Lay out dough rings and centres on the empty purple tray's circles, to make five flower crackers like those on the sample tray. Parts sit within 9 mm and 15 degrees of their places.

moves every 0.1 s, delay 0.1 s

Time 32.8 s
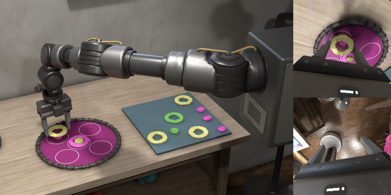C530 R677670665500600500596500529110e725590626 L420741602500600500585499553071e463651563

hold
hold
L500505500
L500510500
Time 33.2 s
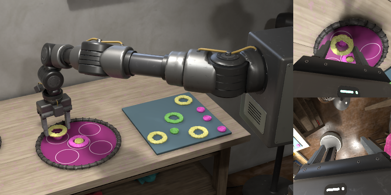C530 R677670665500600500596500529110e725590626 L420741603500600500585500553071e464651564

L500512500
L500511500
L500508500
L500506500
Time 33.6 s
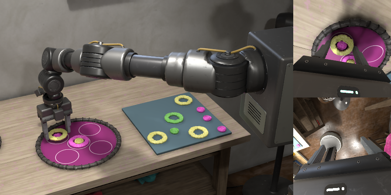C530 R677670665500600500596500529110e725590626 L420746603500600500585500553071e464654565

L500504500
L500503500500500500507
hold
hold
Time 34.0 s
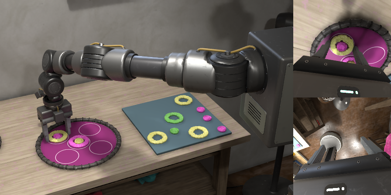C530 R677670665500600500596500529110e725590626 L420747603500600500585500553071e465655566

hold
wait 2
L501493500
L503486500
L512481502500503500500
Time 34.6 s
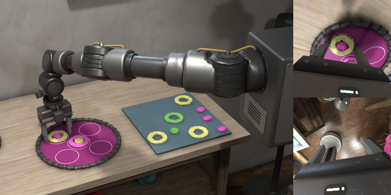C530 R677670665500600500596500529110e725590626 L420747603500600500585500553078e465655565

L525482504500506500464
L541485508500509500500
L552490510500511500500
L557495511500512500500e494492484
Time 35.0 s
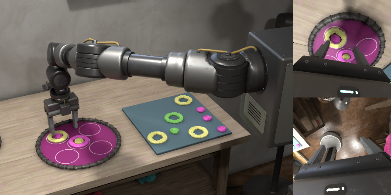C530 R677670665500600500596500529110e725590626 L428740604500600500588500547067e461649557

L558498512500512499500e498494493
L559500511500512499500e499497499
L560500512500512499500e501499505
L559501511499512499500e504501511
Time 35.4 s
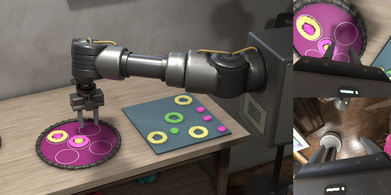C530 R677670665500600500596500529110e725590626 L450738609499600501595500532042e460646553

L559500512500513499500e504500516
L559500511500513499500
L559500511500512500500
L559500511500512500500
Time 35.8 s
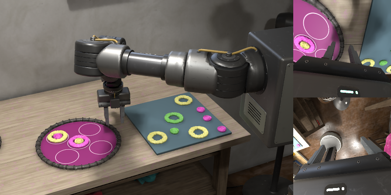C530 R677670665500600500596500529110e725590626 L473739613500600500599500516042e461646558

L559500512500512500500
Re499500500 L558500511500512499500e516495536
Re499500500 L558500512500512499500e520490541
L558500511499512499500e522492543
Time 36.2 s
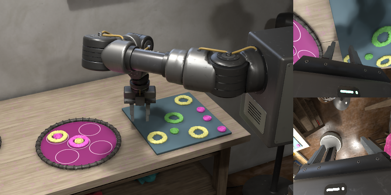C530 R677670665500600500596500529110e725590626 L496739617499600501600501500042e466647570

L558500511499512500500e526500543
L558500511500513500500e529502541
L558500511500513500500e532503541
L559500512500512499500e536500542
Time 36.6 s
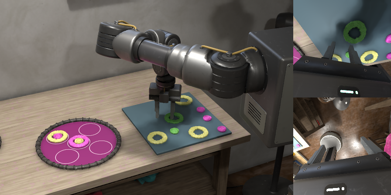C530 R677670665500600500596500529110e725590626 L518739621499600500599501484042e476645586

L558500512500512499500e541493541
L559498512500512499500e545490540
L557500511500512500500e545495537
L548501509500510500500e538501529
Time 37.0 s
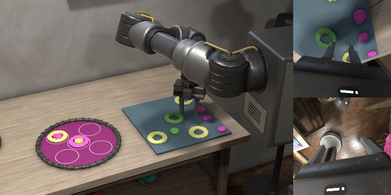C530 R677670665500600500596500529110e725589626 L541739626500600500595500468042e492643602

L535500507500508500500e528501520
L519500503
hold
hold
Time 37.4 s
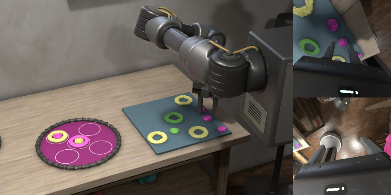C530 R677670665500600500596500529110e725590626 L556739628500600500590500457042e504644611

hold
hold
L500507500
L500513500
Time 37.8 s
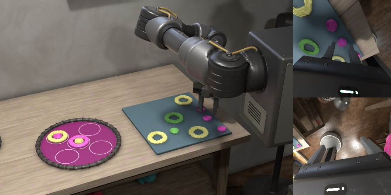C530 R677670665500600500596500529110e725590626 L556739628500600500591500458042e504644611

L499516500
L499514500501500500493
L500510500
L500506500
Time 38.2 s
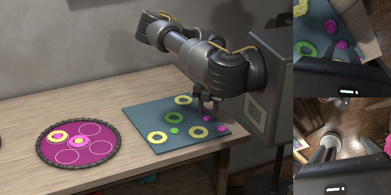C530 R677670665500600500596500529110e725590626 L556744628500600500591500458042e505648611

L500502500
L500501500
hold
hold
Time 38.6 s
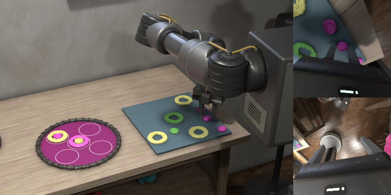C530 R677670665500600500596500529110e725590626 L556746628500600500591500458035e505649611

L500500500500500500497
hold
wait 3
L500493499
L498485499
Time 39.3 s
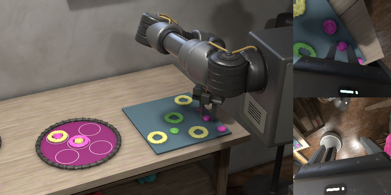C530 R677670665500600500596500529110e725590626 L556746628500600500591500458032e505649611

L488481495
L475483489
L459490481
L448495477
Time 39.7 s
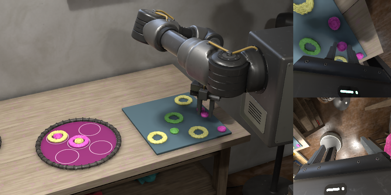C530 R678670665500600500596500529110e725590626 L552740627500600501591500458032e500645608

L442500474
L442500474
L443500475e458495452
L442499474
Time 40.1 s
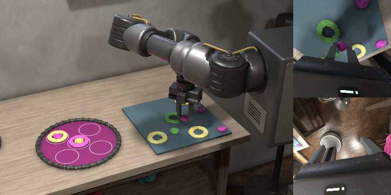C530 R677670665500600500596500529110e725590626 L531739618500600501591500458032e482644593

L442500474
L443500474
L442500475
L442500475
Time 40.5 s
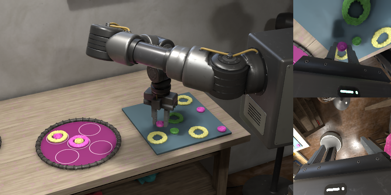C530 R677670665500600500596500529110e725590625 L509739608500600501590500457032e467643572

L442500475e481498445
L443500474e486498449
L443499474
L442500474
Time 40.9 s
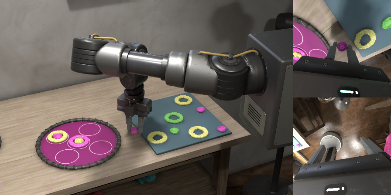C530 R677670665500600500596500529110e724590625 L486739598500600501590500457032e459643551

L442501474
L442500475
L443499475
L442500475
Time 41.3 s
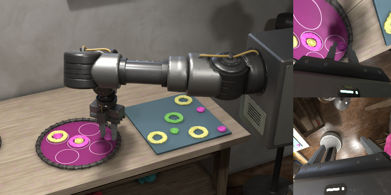C530 R677670665500600500596500529110e724590625 L464739588500600501591500458032e457644534

L442502475
L445504476
L453505479
Re499500500 L465506485e500499501
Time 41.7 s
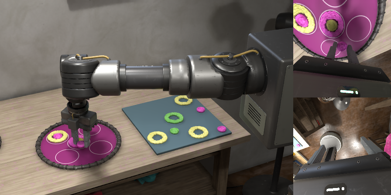C530 R677670665500600500596500529110e725590625 L441739579500600501591500458032e457646525

L480504492
hold
hold
hold
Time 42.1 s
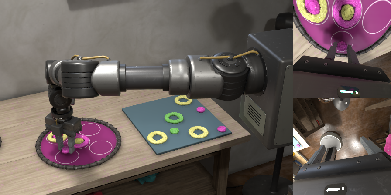C530 R677670665500600500596500529110e724590625 L432741575500600501591500457032e457646525

hold
L501506500
L501512500
L501515500
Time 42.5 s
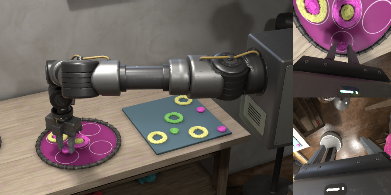C530 R677670665500600500596500529110e724590625 L432742575500600501591500458032e457646525

L500512501
L500509500
L500505500500500500507
hold
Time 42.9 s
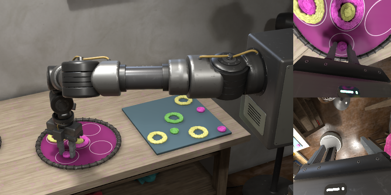C530 R677670665500600500596500529110e724590625 L432747575500600500591500457032e456647527

L500501500
hold
L500500500
hold
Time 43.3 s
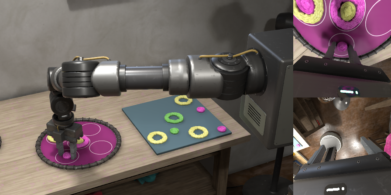C530 R677670665500600500596500529110e724590625 L432747575500600500590500457039e457647527

hold
L500492500
L502485501
L511481504
L524482507500501500540
L539486512500502500540
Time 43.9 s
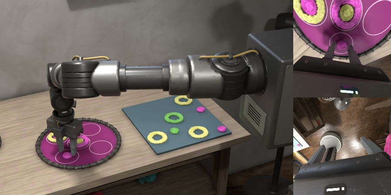C530 R677670665500600500596500529110e724590625 L433743575500600500591500457039e457646526

L549491515500502500540
L555495517499502499540
L556498517499502499529
L557500517500503499500
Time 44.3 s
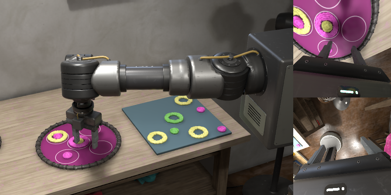C530 R677670665500600500596500529110e724590625 L450739581500600500589501455067e457646525

L557501517
L557500517500502500500
L556500517500502500500
L556500517500503499500
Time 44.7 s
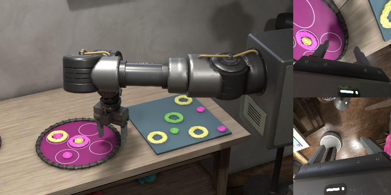C530 R677670665500600500596500529110e724590625 L472739587499600500588501453079e457645534

Re500500500 L557500518e507497545
L556500517500502499500
L554500517500502500500
L545500513
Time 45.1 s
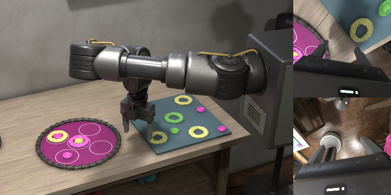C530 R677670665500600500596500529110e724590625 L494739594500600500587500450082e459645551

L534500510500502500500
L519500505500501499500
hold
hold
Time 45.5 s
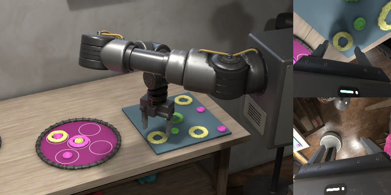C530 R677670665500600500596500529110e724590625 L508739598499600500585501448082e464645565

hold
hold
L500507500
L500513500
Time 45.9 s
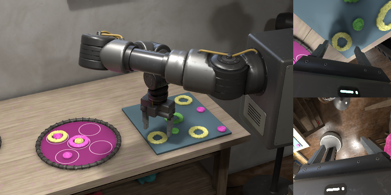C530 R677670665500600500596500529110e724590625 L508739598500600500586500448082e464646565

L499516500
L499514500500500500491
L500510500
L501506500
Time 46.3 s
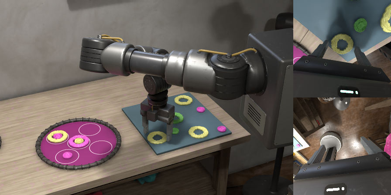C530 R677670665500600500596500529110e724590625 L508744598500600500586500448082e464649566

hold
hold
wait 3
L500500500500500500497
L500500500500500500497
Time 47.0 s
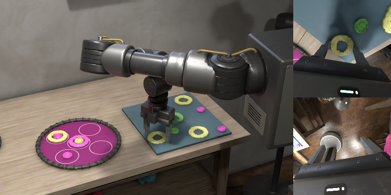C530 R677670665500600500596500529110e724590625 L509746598500600500586500448073e464650566

hold
hold
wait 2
L500493499e501493501
L498486499
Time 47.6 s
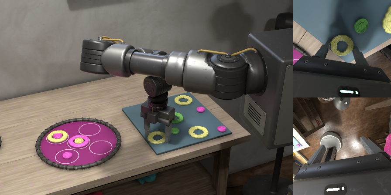C530 R677670665500600500596500529110e724590625 L509746598500600500586500448070e464650566

L488481497
L476483492500499500500
L461489487500498500500
L451496484500498500500
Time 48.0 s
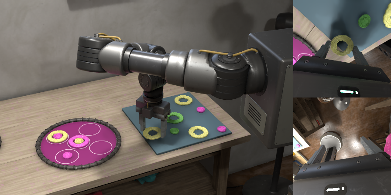C530 R677670665500600500596500529110e724590625 L503739596500600500586500449070e462646561

L444500483500498500500
L444500483500498500500
L444500483500498501500e495498458
L444500483500498501500
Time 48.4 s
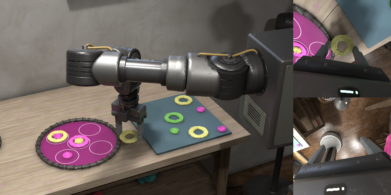C530 R677670665500600500596500529110e724590625 L482739590501600500587499451070e457646542

L445500483500497501500
L445500482
L444500482500498500500
L444500483500498500500
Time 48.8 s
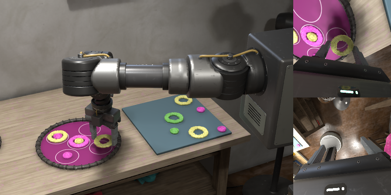C530 R677670665500600500596500529110e724590625 L460739583500600500589500454070e456646529

L444501483500497501500
L446503484
L455505486500498501500
L466506490
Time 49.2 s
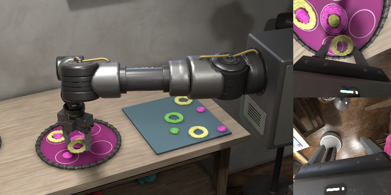C530 R677670665500600500596500529110e724590625 L439740577500600500590500456070e457647524

L482504494
L493501498
hold
hold
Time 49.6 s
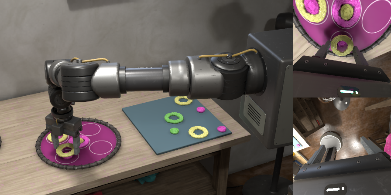C530 R677670665500600500596500529110e724590625 L432741575500600500590500457070e457647525

hold
L500505501
L501511501
L501513500
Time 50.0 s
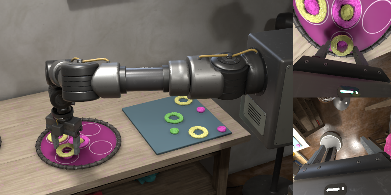C530 R677670665500600500596500529110e724590625 L432742575500600500590500457070e457648525

L501511500e500498504
L500508500e500499504
L500505501
L500504499
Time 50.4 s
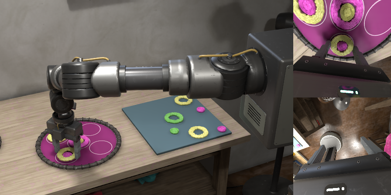C530 R677670665500600500596500529110e724590625 L432746575500600500590500457070e457648527

L500503500500500500507
hold
hold
hold
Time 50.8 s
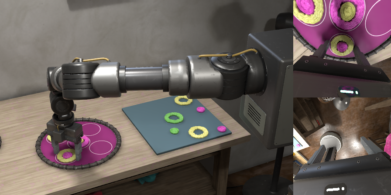C530 R677670665500600500596500529110e724590625 L432747575500600500590500457077e457648527

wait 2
L500493500
L502485501
L510481506
L522482513500500500465
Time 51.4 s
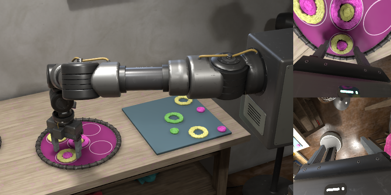C530 R677670665500600500596500529110e724590625 L433744575500600500590500457077e457648526

L536486521
L545490527
L550496530
L551499530e500496525
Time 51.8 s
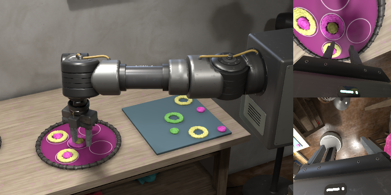C530 R677670665500600500596500529110e724590625 L447739583500600500590501457042e457646528

L551500530e500495530
L552499530e503497534
L551500529e504497537
L552500530
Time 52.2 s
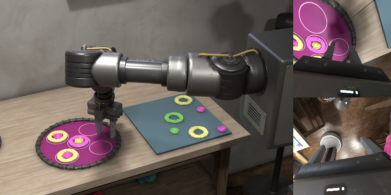C530 R677670665500600500596500529110e724590625 L466739595499600500590500457042e457645539

L551500530
L551500530
L551500529
L551499530e517499548
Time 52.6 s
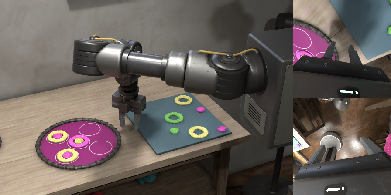C530 R677670665500600500596500529110e724590625 L486739606500600500590500457042e460645555

L551500529e521499549
L551500530e523499549
L552500530e527501549
L551500530e529503547
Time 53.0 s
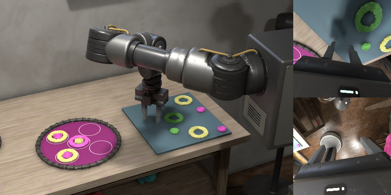C530 R677670665500600500596500529110e724590625 L506739618500600500590500457042e468645574

L550500529e532502545
L551500529e536502544
L551499530e539501542
L552500530e543498541
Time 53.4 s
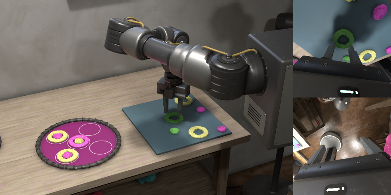C530 R677670665500600500596500529110e724590625 L526739629500600500590500457042e481645592

L551500530e546492539
L549500529e546492535
L541499524
L531500518
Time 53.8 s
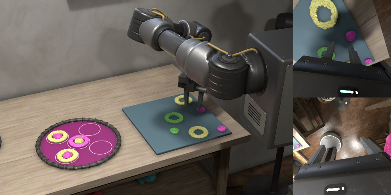C530 R677670665500600500596500529110e724590625 L545739640500600500590500457042e498644607

L516501509
hold
L500500500
hold
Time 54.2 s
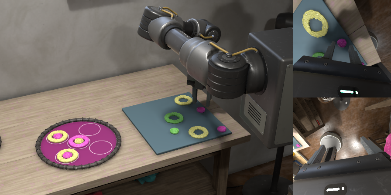C530 R677670665500600500596500529110e724590625 L551739644500600500590500457042e507644612

hold
L500506500
L499512499
L499516499
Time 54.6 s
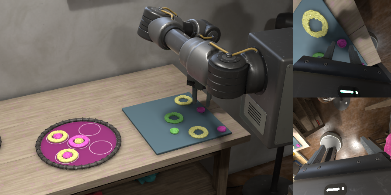C530 R677670665500600500596500529110e724590625 L551740644500600500590500457042e506645612

L499514499500500500493
L500510500
L500507500
hold
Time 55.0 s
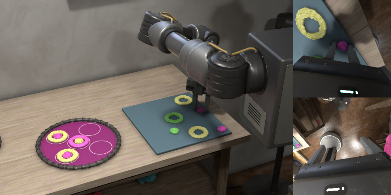C530 R677670665500600500596500529110e725590625 L551745643500600500590500457035e507649612

hold
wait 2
L500500499500500500497
hold
L500500500
